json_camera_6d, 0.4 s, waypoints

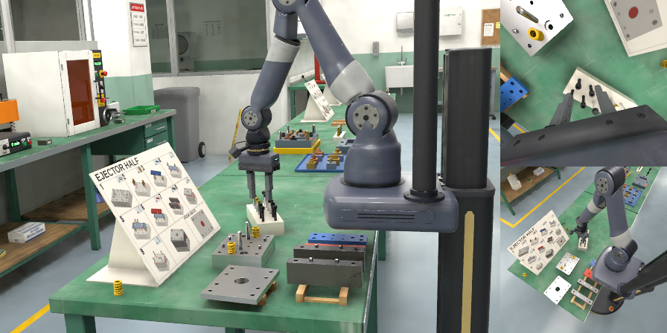R 30 81 1612, 5 98 20, -84 -7 54, 44. Base. Camera 531, -5 -98 -21
{"arm": {"position": [0.030, 0.081, 1.612], "rotation": [-0.544, 0.199, -0.815, -0.838, -0.066, 0.542], "gripper": 0.044}, "base": [0.000, 0.000, 0.000]}

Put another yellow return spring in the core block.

{"arm": {"position": [-0.017, 0.074, 1.698], "rotation": [-0.539, 0.206, -0.817, -0.840, -0.067, 0.538], "gripper": 0.044}, "base": [0.000, 0.000, 0.000]}
